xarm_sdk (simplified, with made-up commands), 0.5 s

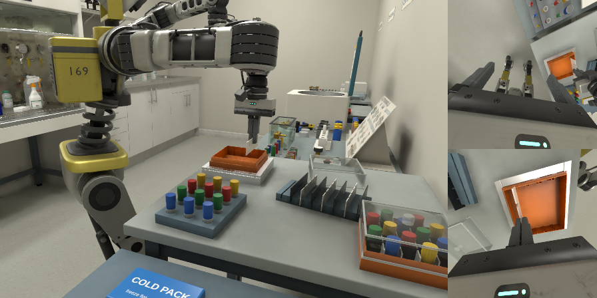R 363 -265 109, -3 -2 -100, -62 78 0, 1. L 402 27 326, 0 0 -100, 0 -100 0, 110. Base. Camera -175 -983 337, 50 82 -28, 86 -51 3
right.set_servo_cartesian([362.7, -265.2, 108.7, 179.8, -1.7, -141.7])
right.set_gripper_position(6)
left.set_servo_cartesian([402.1, 26.6, 325.9, 180.0, 0.0, 0.0])
left.set_gripper_position(850)
base.move(0.0, 0.0, 0.0)

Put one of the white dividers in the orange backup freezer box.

right.set_servo_cartesian([365.6, -263.3, 93.2, 179.8, -1.7, -141.7])
right.set_gripper_position(0)
left.set_servo_cartesian([402.2, 26.6, 325.9, 180.0, 0.0, 0.0])
